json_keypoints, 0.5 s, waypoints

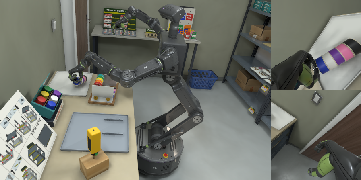R 448 -328 1123, -1 1 -100, 100 0 -1, 64, tips 15 7 125, 23 86 126, 7 86 125, -10 41 65, -22 39 59. L 657 266 920, 2 23 -97, -99 10 0, 0, tips 18 -36 106, 18 -56 109, 6 -45 63, -10 -44 56, -21 -40 52. Base. Camera 225 1537 1652, 1 -87 -50, -99 -7 9
{"right": {"points": [449.2, -329.8, 1242.7, 406.2, -328.3, 1123.1, 490.3, -328.4, 1122.4], "thumb": [14.8, 7.1, 124.5], "index": [23.3, 86.2, 125.6], "middle": [6.7, 86.3, 125.5], "ring": [-9.8, 40.7, 65.5], "little": [-21.7, 39.1, 59.2]}, "left": {"points": [654.7, 238.9, 1037.2, 647.2, 267.0, 920.3, 667.1, 264.9, 920.3], "thumb": [17.8, -36.2, 106.4], "index": [18.5, -55.6, 108.7], "middle": [6.5, -45.3, 62.7], "ring": [-10.2, -43.5, 56.1], "little": [-21.3, -40.5, 52.2]}, "base": [0.0, 0.0, 0.000]}

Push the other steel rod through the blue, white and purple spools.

{"right": {"points": [448.7, -329.8, 1243.4, 405.5, -328.3, 1123.8, 489.8, -328.5, 1123.1], "thumb": [14.5, 7.1, 124.6], "middle": [6.6, 87.3, 125.4], "ring": [-9.8, 40.7, 65.6], "little": [-21.6, 39.1, 59.2]}, "left": {"points": [660.4, 278.2, 996.3, 650.3, 281.2, 876.3, 670.2, 279.2, 876.2], "thumb": [18.2, -43.2, 102.6], "index": [19.6, -48.9, 104.8], "middle": [6.5, -44.6, 62.7], "ring": [-10.3, -43.7, 55.6], "little": [-21.1, -41.2, 52.1]}, "base": [0.0, 0.4, 0.001]}
